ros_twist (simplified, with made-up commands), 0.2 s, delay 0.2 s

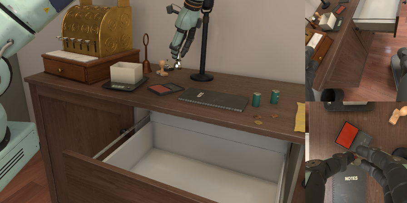R 635 -587 421, 29 25 -92, 90 -40 17, 5, tips 0 -15 176, 15 8 177, -15 17 179. L 422 77 539, 21 -73 -65, -95 -1 -30, 152, tips 0 92 177, 15 -91 178, -15 -91 178. Camera -372 -611 645, 91 11 -39, 12 -99 0

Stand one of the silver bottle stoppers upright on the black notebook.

right_twist: {linear: {x: -0.056, y: -0.129, z: -0.143}, angular: {x: 0.01, y: -0.02, z: 0.11}}
right_gripper: {position: 0.000}
right_thumb: {thumb_x: 0.000, thumb_y: -0.007, thumb_z: 0.006}
right_index: {index_x: 0.000, index_y: 0.000, index_z: 0.000}
right_middle: {middle_x: 0.000, middle_y: 0.000, middle_z: 0.000}
left_twist: {linear: {x: 0.000, y: 0.000, z: 0.000}, angular: {x: 0.00, y: 0.00, z: 0.00}}
left_gripper: {position: 0.152}
left_thumb: {thumb_x: 0.000, thumb_y: 0.000, thumb_z: 0.000}
left_index: {index_x: 0.000, index_y: 0.000, index_z: 0.000}
left_middle: {middle_x: 0.000, middle_y: 0.000, middle_z: 0.000}
